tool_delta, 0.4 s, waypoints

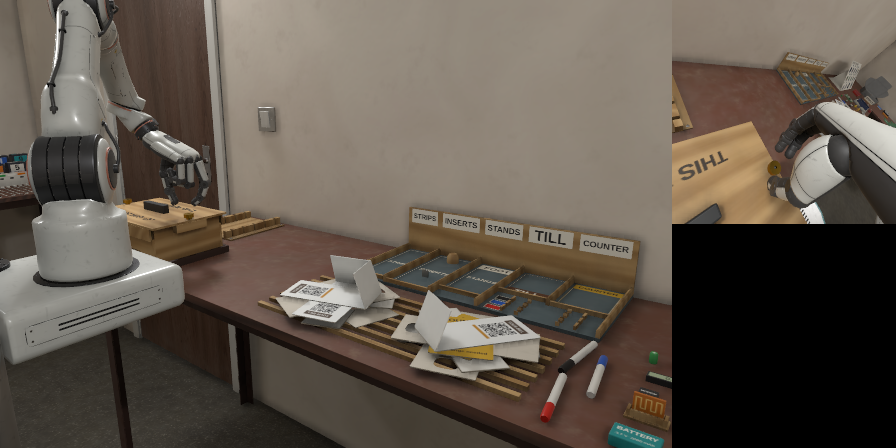R -426 285 1427, 0 100 -1, 99 -1 -15, 42, tips 21 35 177, 34 98 178, 9 99 178, -14 57 94, -30 56 85. Base. Camera 470, 0 25 97, 100 2 0

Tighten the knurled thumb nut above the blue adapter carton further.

R528454499500501451501t500499500i500500500m500500500r500500500l500500500 B500500500
